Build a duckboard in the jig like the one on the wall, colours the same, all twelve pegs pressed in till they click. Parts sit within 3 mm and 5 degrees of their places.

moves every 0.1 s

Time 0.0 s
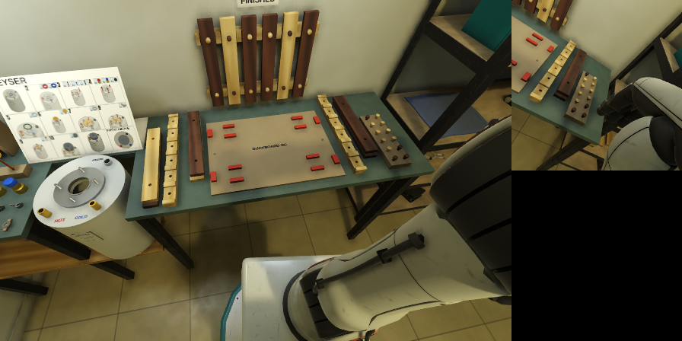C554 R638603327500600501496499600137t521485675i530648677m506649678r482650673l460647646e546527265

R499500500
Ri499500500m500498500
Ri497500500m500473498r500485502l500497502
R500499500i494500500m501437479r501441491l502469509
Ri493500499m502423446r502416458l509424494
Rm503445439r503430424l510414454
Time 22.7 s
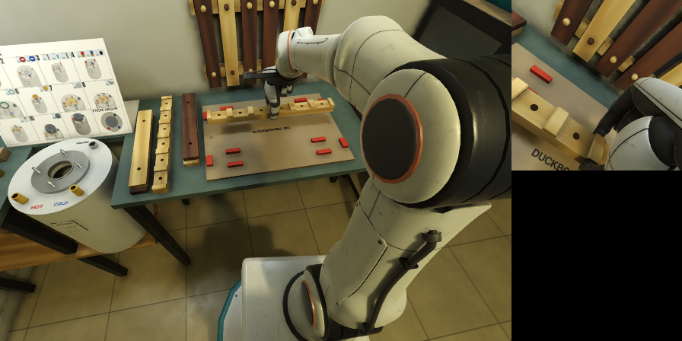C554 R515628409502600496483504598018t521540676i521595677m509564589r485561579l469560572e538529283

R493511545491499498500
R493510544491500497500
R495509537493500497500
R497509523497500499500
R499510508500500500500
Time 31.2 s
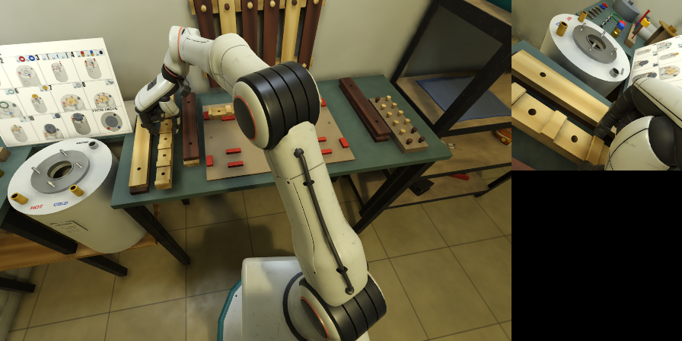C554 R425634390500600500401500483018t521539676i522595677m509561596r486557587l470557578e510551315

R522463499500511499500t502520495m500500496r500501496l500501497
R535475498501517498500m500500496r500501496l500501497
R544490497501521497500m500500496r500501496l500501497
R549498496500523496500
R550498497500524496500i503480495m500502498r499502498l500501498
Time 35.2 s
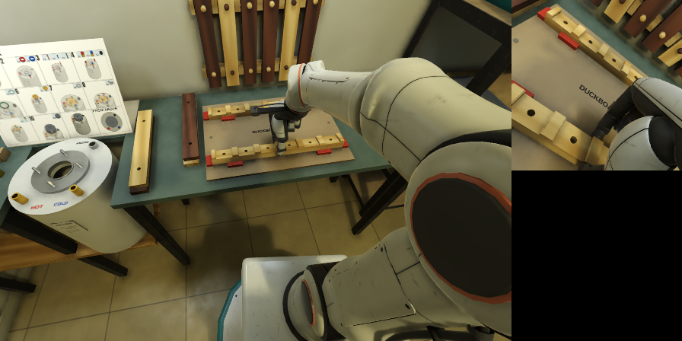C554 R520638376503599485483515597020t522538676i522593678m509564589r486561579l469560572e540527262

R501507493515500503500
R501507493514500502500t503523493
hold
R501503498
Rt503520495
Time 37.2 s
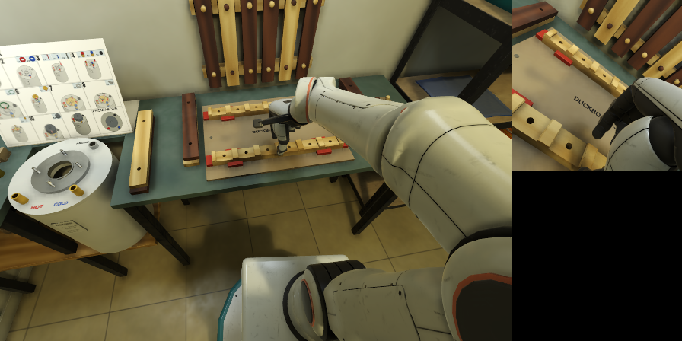C554 R518631376499600501479499598029t521531677i522602678m509563602r486558590l469556581e542528250

R466475514499481500500m500500503r500500503l501499503
R455488518499474500500m500500503l501500502
R449498521500470500500m500500502r500499502l500500502
R446500522500468501500
R447500522500468502500
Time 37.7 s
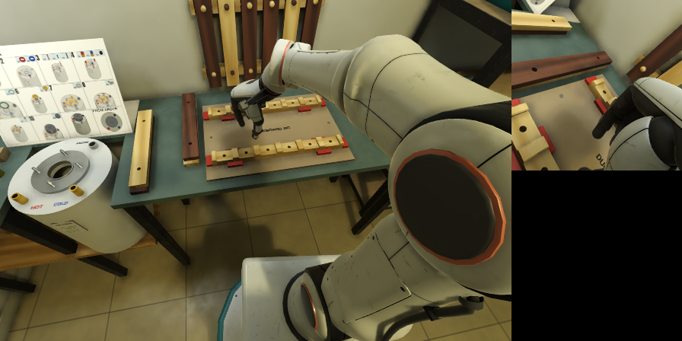C554 R493627386502600500434502575029t522532677i522602678m509562605r486557594l469556584e540527267

R448500521500469502500
R446500521500469503500
R448500521500470503500
R448500521500470502500
R447500521500469502500
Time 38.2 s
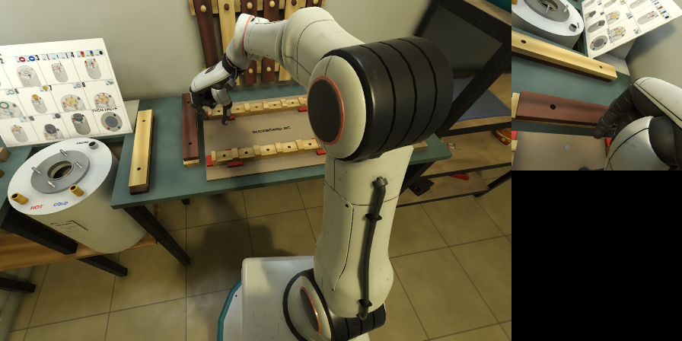C554 R464626397502600500403502526029t522532677i522602678m509562605r486557594l469556584e530534296

R451500520500471502500
R457500517500475502500
R462500515500478502500
R469500512500482502500
R479500508500488501500
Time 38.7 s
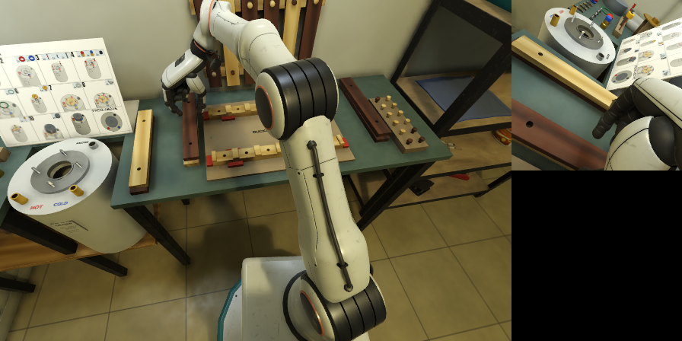C554 R444627405501600500401501484029t522532677i522602678m509562605r486557594l469556584e517552320

R490499504500494501500
hold
hold
hold
R501509499t500496500i500503500
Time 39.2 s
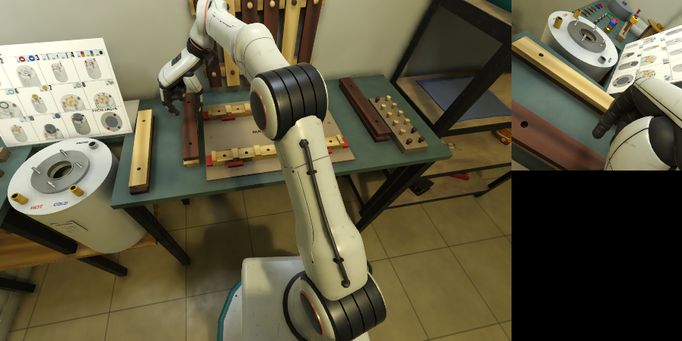C554 R442627406500600500402500481029t522532677i522602678m509562605r486557594l469556584e515555323

R501519499500499501500t500495500i500504500
R501524499
R501521499500500500500
R500514499
R501509499
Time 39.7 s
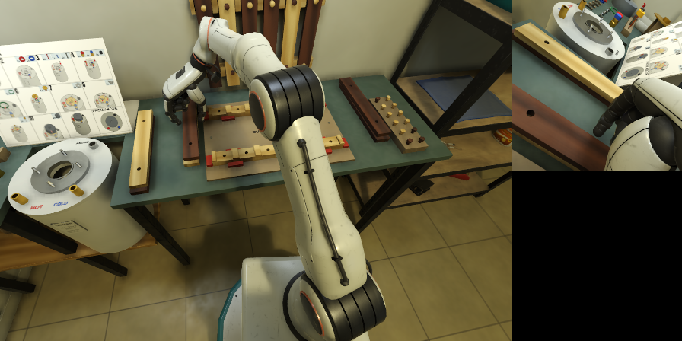C554 R442638406500600500402500480036t521527677i522606678m509562605r486557594l469556584e514557324

hold
R501500499
hold
hold
R501500499t500504500i500498500
Rt500507500i500492500
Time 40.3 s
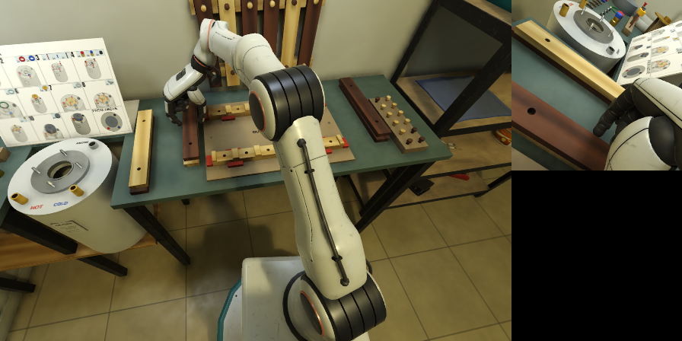C554 R442639406500600500402500480035t521527677i522605678m509562605r486557594l469556584e514557324

Ri500490500
Rt500505500i499500500
Rt500503499i500498499
R501497499t501512498i501490498m500500497r500501497l501500498
R501488499t501519496i502479496m500499495r500500496l501501496
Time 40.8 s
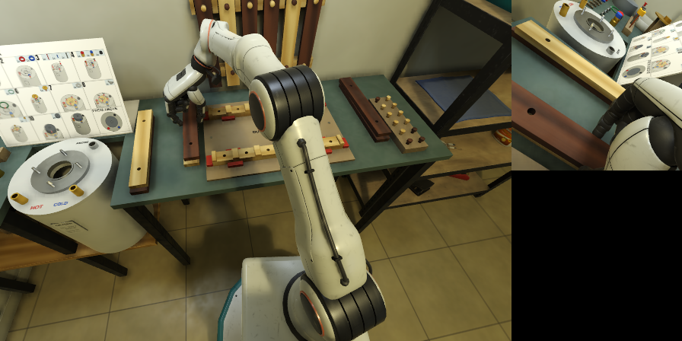C554 R442639406500600500402500480027t521534676i522601678m509562605r486557593l470556584e514557324

R502477499t502521495i503477495r500500496
R509468495t502523494i503477494m500500495r500500496l501501496
R519466490m500500496r500500496l501501497
R531475484500501500500m500500496r500500496l500501497
R539490480500502500500m500500496r499501496l500501497
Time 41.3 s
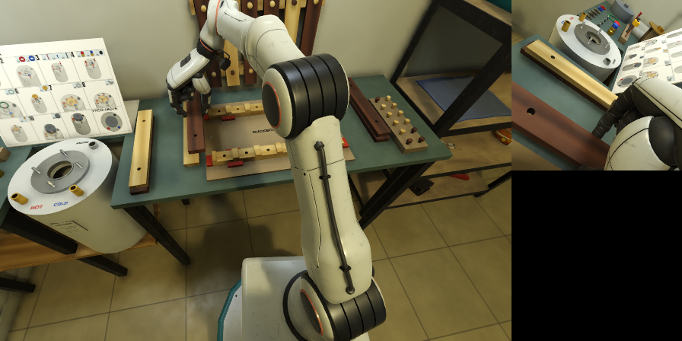C554 R451625401500600501402500481025t522534676i522599678m509562596r486557586l470558577e519549318

R540498479m500500496r499501496l500501497
R537498480499501500500m500500496r500501496l500501497
R530498484m500500496r500501497l500501497
R521499488499501499500
R510499494m500502498r499502498
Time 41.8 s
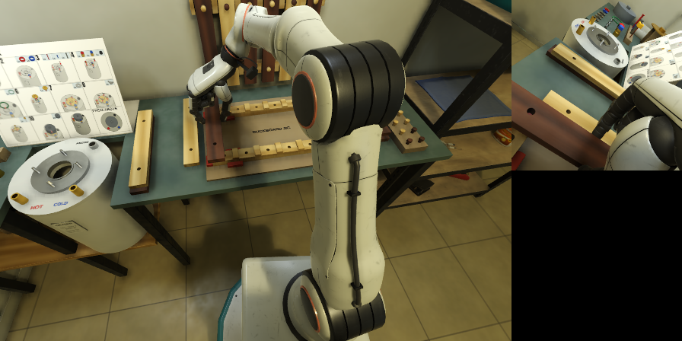C554 R466625393499600501401499483025t522534676i522599678m509562591r486558581l469559573e528540307

hold
R501499499
Rm500501499r500502499l500500499
hold
hold
R511508500499499506500
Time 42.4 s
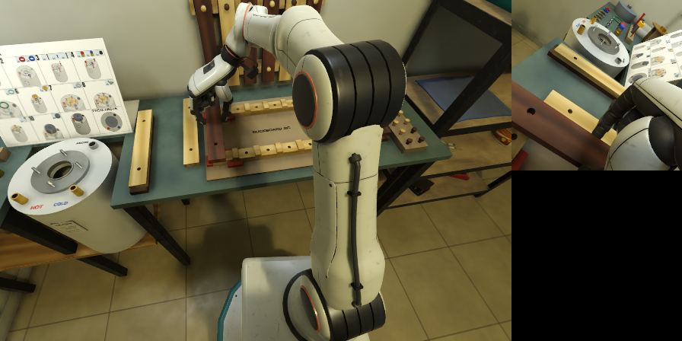C554 R467625393500600500401500484026t522534676i522599678m509564589r486561579l469559572e528539307

R519517501498499511500
R517520502498500510500
R507516500499500506500
R504509499
R505503500500500499500
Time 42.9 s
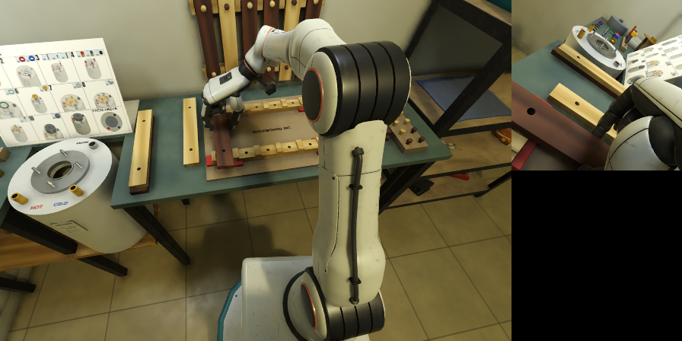C554 R472634394487599498402487483026t522534676i522599678m509564589r486561579l469559572e531541310

R502501499500500496500
R498501498501500493500
R497502498502500492500
R497502499502500492500
R498501499
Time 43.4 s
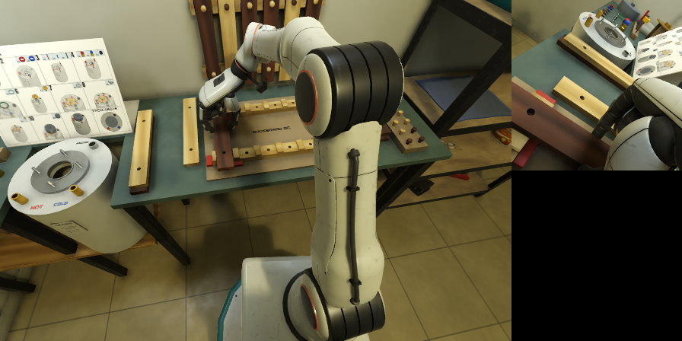C554 R471635394499600500402499483027t522534676i522599678m509564589r486561579l469559572e529541309

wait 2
R501500499t501511498i501489498
Rt499500500i500499500
Rt500499500i500501500
Rt500499500i500501500
Rt500499500i500501500
hold
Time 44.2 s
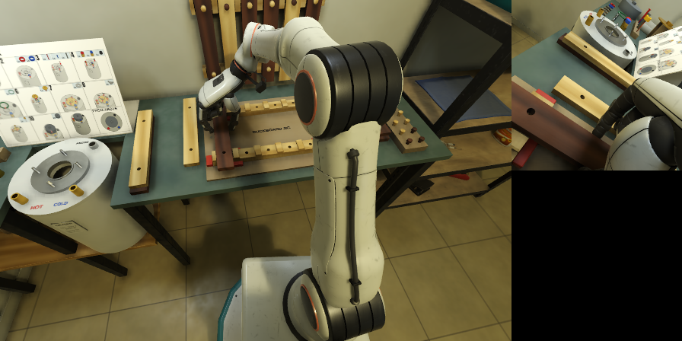C554 R471635394499600500402499483030t521532676i522601678m509564589r486561579l469559572e529541309

R500493499
R499482499
R489476497
R472480493m500499504r500499502l500499502
R459487490500499500500t500499500m500499508r500500505l502496504
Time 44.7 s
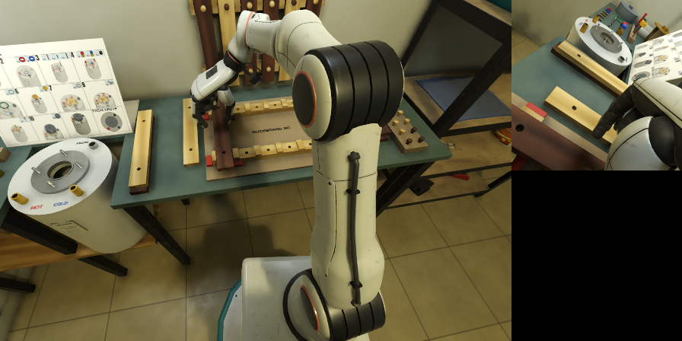C554 R465628392499600499402499483031t521531676i522602678m509564590r486561580l468559572e527540308

R455494490i500501500m500499508r500498505l501499506
R453497489501499500500m500500509r500497509l501499504
R453498489501499500500m500499508l501499508
R452498489m500499507r500501505
R453499489501499501500m500500503r500500503
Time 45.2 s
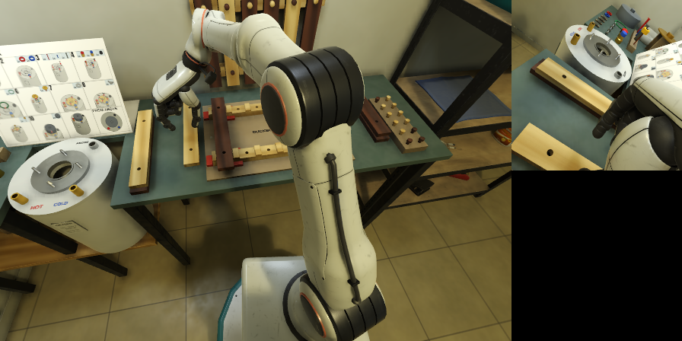C554 R440626387501600499402501481031t521530676i522603678m509562604r486558591l470555583e518543309

R453499489m500500502r500500503l500500502
R452498489r500499502
R455498490500499501500
R457498490r500499501
R462499491
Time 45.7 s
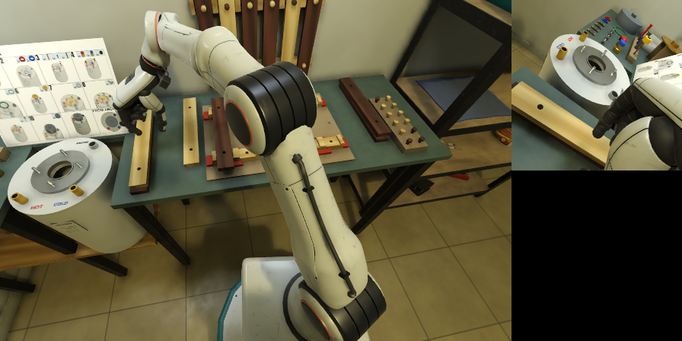C554 R414626381501600499402501479031t521530676i522603678m509562605r486557593l470555585e506550311

R473499494
R485499496
R494499498
R500498499501500501500
hold
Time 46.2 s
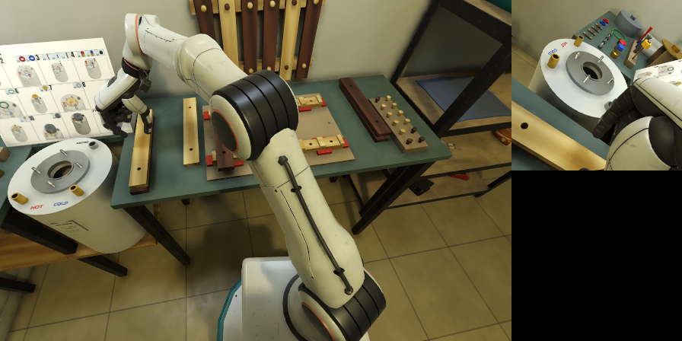C554 R406626379501600500402501479031t521530676i522603678m509562605r486557594l470555585e502552312

hold
R502510500t500496500i499503500
R502521500
R502526500t500497500
R501521500i500501500
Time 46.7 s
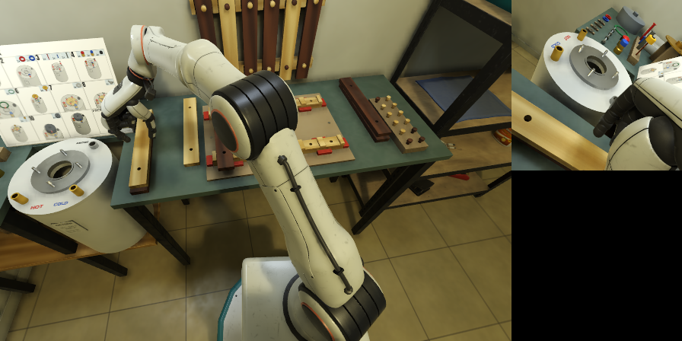C554 R406632380500600500402500479035t521527676i521605678m509562605r486557594l470555585e502553312

R501516499
R501509498
R501503499
hold
hold
hold
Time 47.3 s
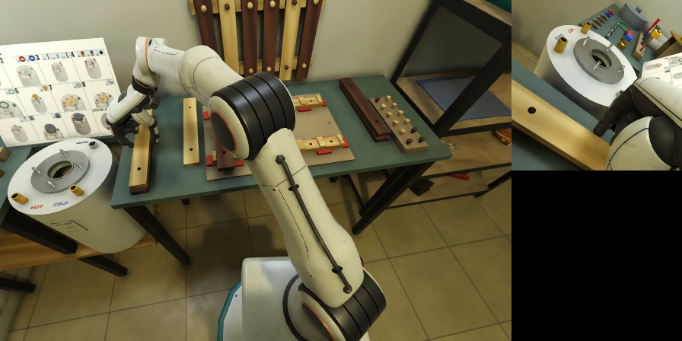C554 R407638380500600500402500479036t521527676i521606678m509562605r486557594l470555585e501554313

R501499499t500506500i500494500
Rt500511500i500489500
Rt500506499i500494499m500500499r500500499l500500499
R501499499t501509498i502490497m500500496r500500496l501501497
Rt502517496i503483495m500499495l501501496
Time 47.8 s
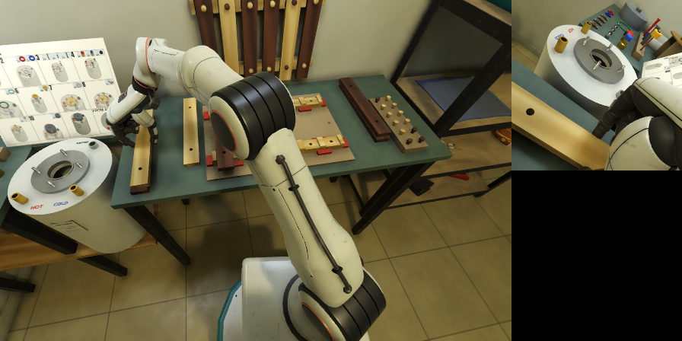C554 R407639380500600500402500479027t522533676i522600677m509562603r486557592l470556582e501554313

R501497499t501519496i502482496m500500495r500500496l501501496
R501486499t501521496i502480496m500500495r500500496l501501496
R503474500m500500496r500500496
R515466502t502521495m500500496r500501496l500501497
R529469505i502479495m500500496r500501496l500501497
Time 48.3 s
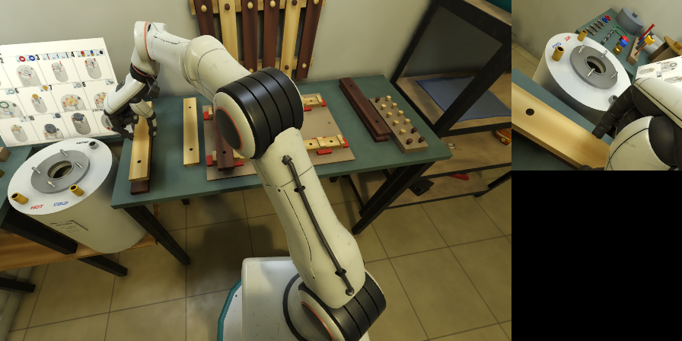C554 R409630380500600500402500479025t521534676i522600678m509562596r486557586l470557578e504551312

R542479508
R551491510500501500500m500500496r499501496l500501497
R554498510
R555499510499501500500m500501497r499501497l500501497
R555499510
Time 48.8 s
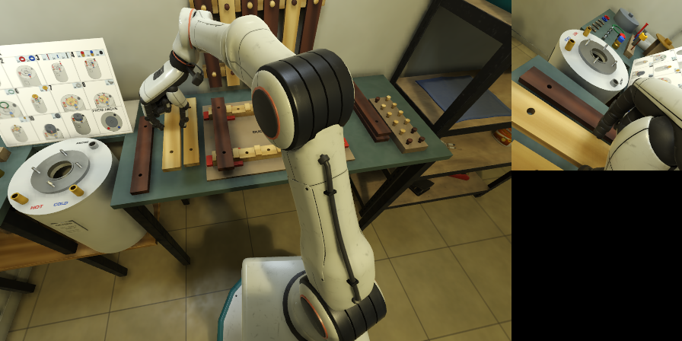C554 R437625386499600501402499480026t522534676i521600678m509563590r486558580l469559573e516543308

R555499510499501499500m500502498r500502499
R553499509
R554499510
R555499510r499502499
R555499510500501499500
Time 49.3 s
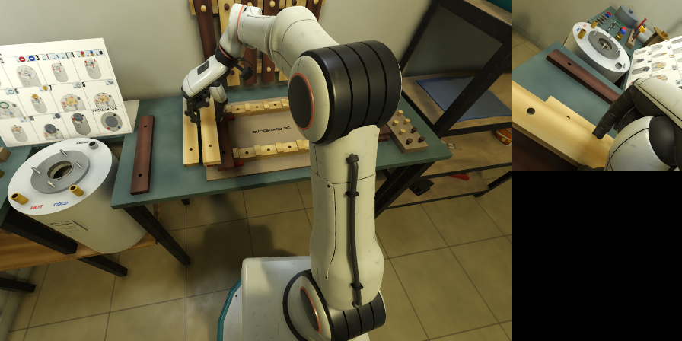C554 R465624392498600501402499481026t522534676i521600678m509564589r486561580l469559572e527540307

R553499510
R548499509499501499500
R537500507
R526500504
R514499502
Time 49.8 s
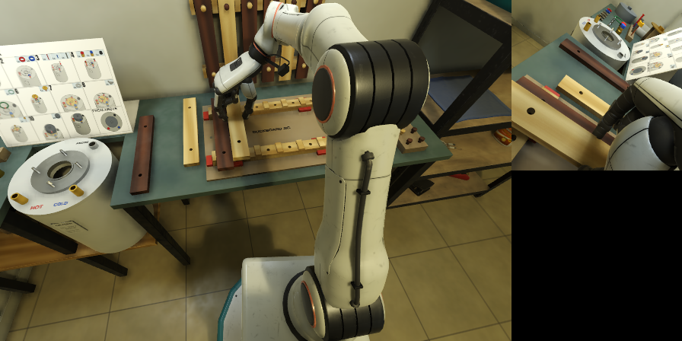C554 R484625396498600500402498483026t522534676i521600678m509564589r485561579l469559572e534539307

R505499500
hold
R500499499500500499500
hold
R502500499
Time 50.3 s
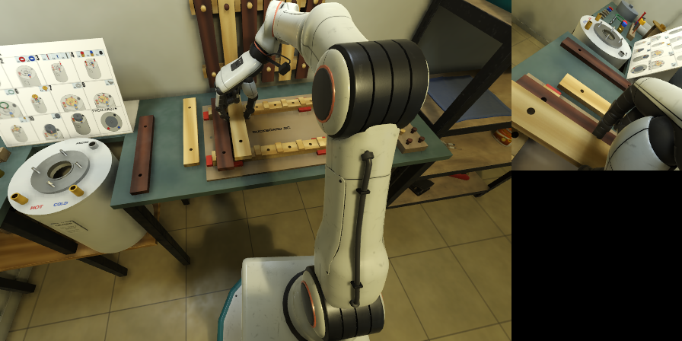C554 R486625396500600500402500483026t522534676i521600678m509564589r485561579l469559572e534539308

R509509500499499505500
R515517502498499509500
R514520502498499508500
R506515500499500505500
R503509499
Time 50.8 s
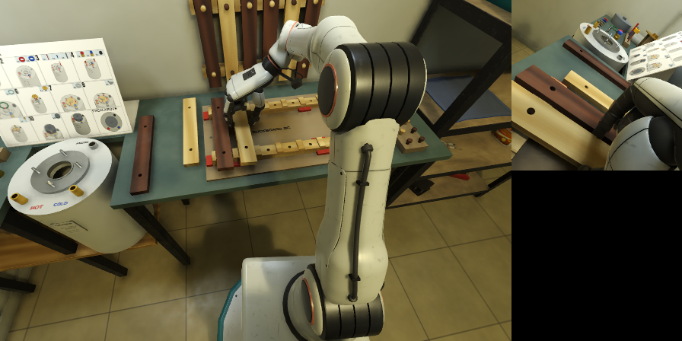C554 R489633397489599498402489482026t522534676i521600678m509564589r485561579l469559572e536542312

R504502500500500500500
R502501499501500496500
R499502499501500493500
R497502498502500492500
R497503498502500492500
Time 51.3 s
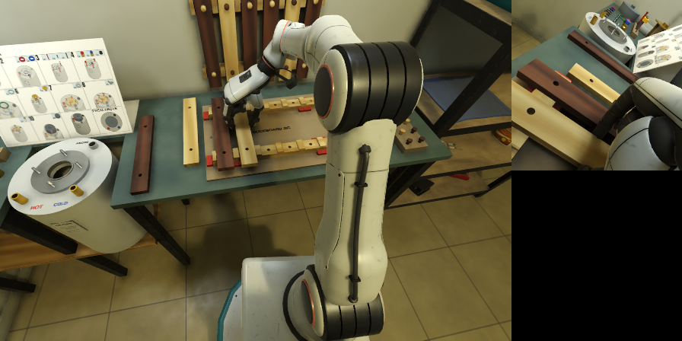C554 R490635397497600499402497482026t522535676i521600678m509564589r485561579l469559572e535541311

R498501499
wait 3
Rt500510498i501489498
Rt499500500i500499500l500500501
Rt500499500i500501500l500500501
Rt500499500i500502500l501500500
Rt500499500l501500500
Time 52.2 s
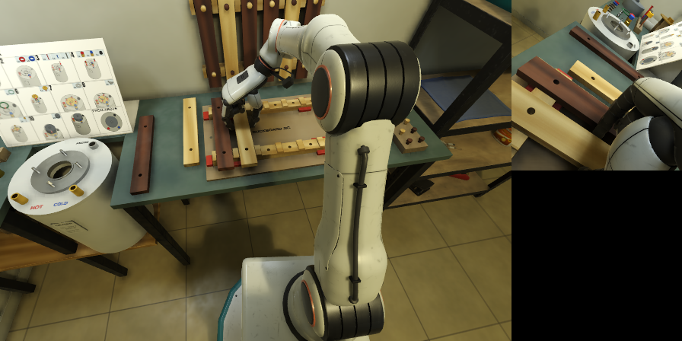C554 R489635397501600500402501482030t521532676i521602678m509564589r485561579l468559572e534541311

hold
R499493498
R497481498
R486476496
R468482493t500499500m500499505r501499502l500499502
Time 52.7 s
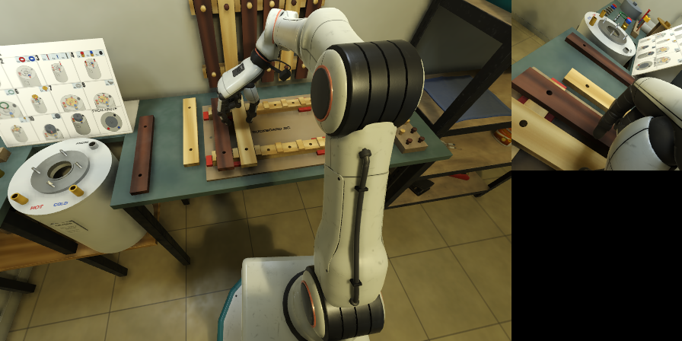C554 R485628396501600500402501482031t521531676i521602678m509564589r485561579l469559572e533540309

R454490490500499500500m500499508r501497508l500497507
R449496488m500499508r501498506l500498504
R449499488m499500509r500498509l501498507
R448499488m499499507r500499507l502499506
R448499489m500498506r499499506
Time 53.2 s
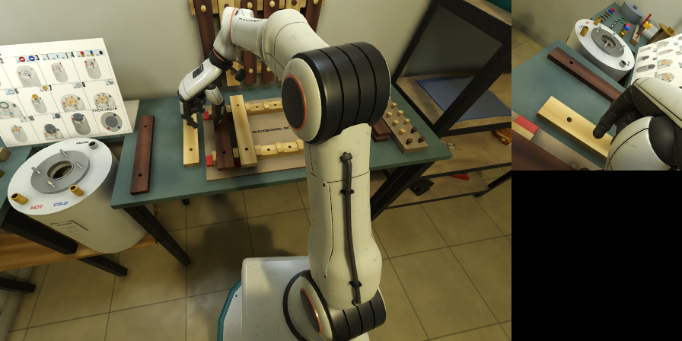C554 R457627390502600499402502481031t521531676i521603678m509562602r486558592l470556582e525541308

R448499489501499501500m500500503
R449500488m500500503r500500501l500500502
R448499488
R449499489501500502500
R448499489
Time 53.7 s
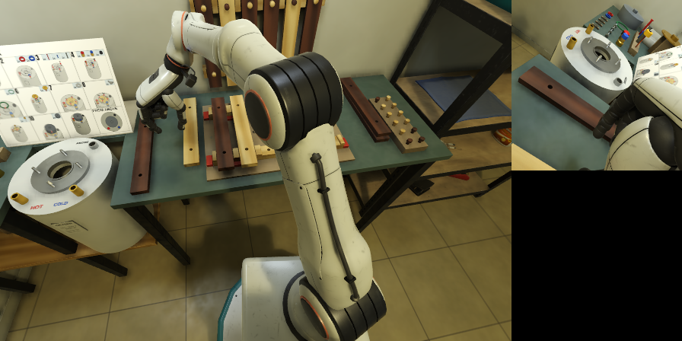C554 R429627384502600500402502480030t521531676i521603678m509561605r486558593l470556585e514545309

R450499489
R452499489501499502500
R460499491
R471500494
R483499496
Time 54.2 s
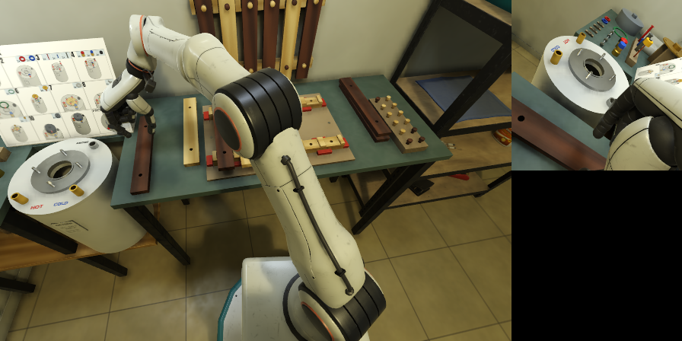C554 R408627380501600500402501479030t521531676i521603678m509561605r486558593l470556585e503552312

R493499498
hold
hold
hold
R502516493t500496500i500503500
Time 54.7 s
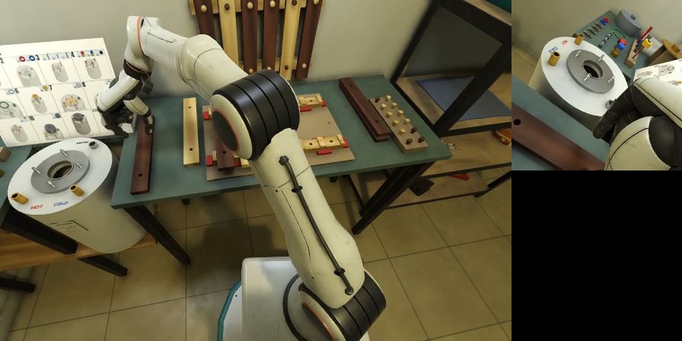C554 R406627380500600500402500479030t521531676i521603678m509561605r486558593l470556585e502552312

R503531488500501500500
R502534490
R501524496i500501500
R501516499
R501509500500500501500
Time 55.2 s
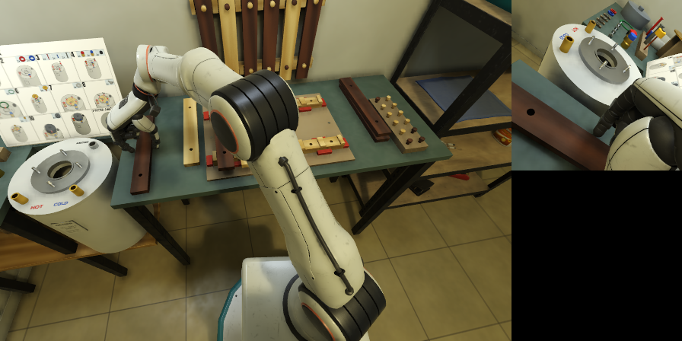C554 R407642377500600500402500480036t521527676i521606678m509561606r486558593l470556585e502552311

R501503499
hold
hold
hold
R501499499t500506500i500495500
R501500499t500511500i500489500
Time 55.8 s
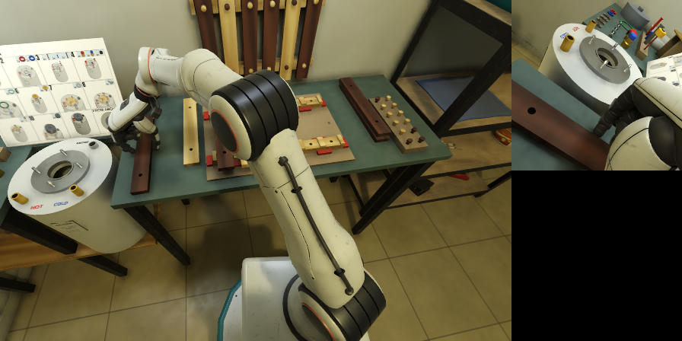C554 R407643376500600500402500480032t521530676i521604678m509561606r486558593l470556585e502552311

Rt500505499i500495499m500500499l500500499
Rt501510498i501489498m500500496r500500497l500500497
Rt501517496i502483496m500499495r500500496l501501496
R501496500t502520496i503481496m500500495r500500496l501501496
R501486500t502522495i503479495m500500495r500500496l501501496
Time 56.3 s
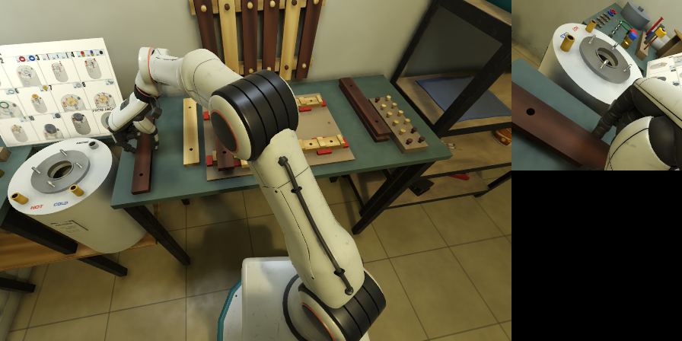C554 R407642377500600500402500480025t521534676i522599678m509561600r486558589l470557580e502552311

R502473500m500500495r500500496l501501497
R507461500i502479495m500500496r500501496l501501497
R516456502m500500496r500501496l500501497
R532468507m500500496r499501496l500501497
R546487510m500500496r499501496l500501497
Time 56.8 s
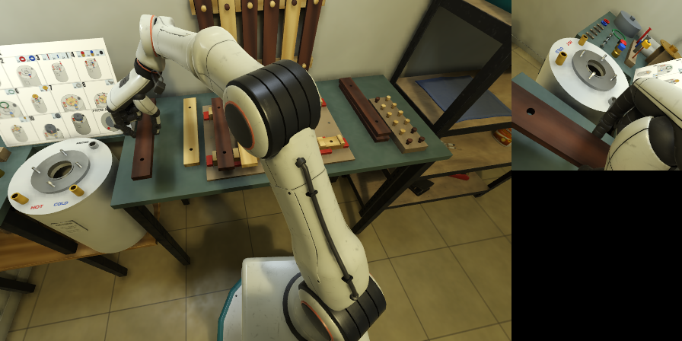C554 R414625378499600501402499480025t521534676i522600678m509561593r486558583l470558576e508547308

R552498511499501499500m500501497r499501497l500501497
R553498510
R554499511m500502498r500502498
R554499511
R553500511499501499500
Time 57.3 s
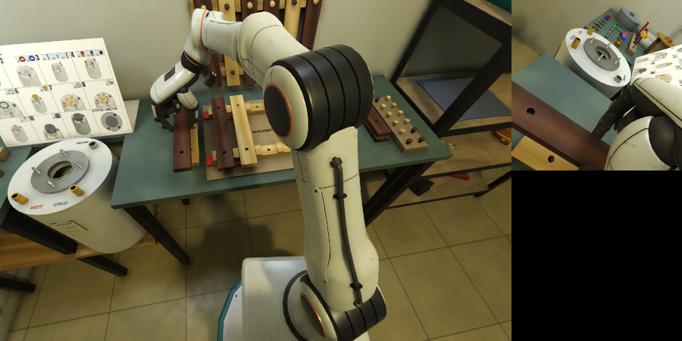C554 R444625385499600501402499481026t521534676i522599678m509563589r486560580l469559573e520541306

R554499511
R554499511
R553499511
R554500511
R554500511
